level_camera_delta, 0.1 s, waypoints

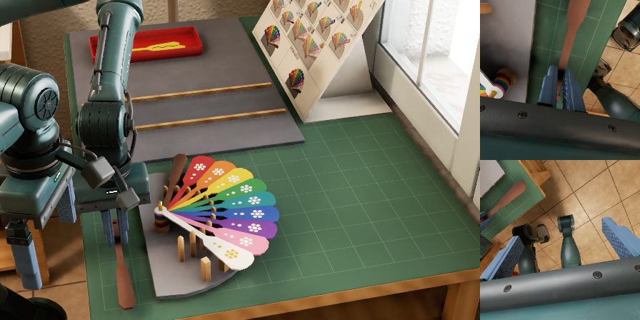R -228 611 685, 0 100 0, -15 0 -99, 110. L -189 775 889, 0 100 1, -97 0 -24, 9. Base. Camera 808, 0 58 82, 100 0 0

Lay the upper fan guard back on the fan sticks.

R500500500 L508444501500500500491 B500500500
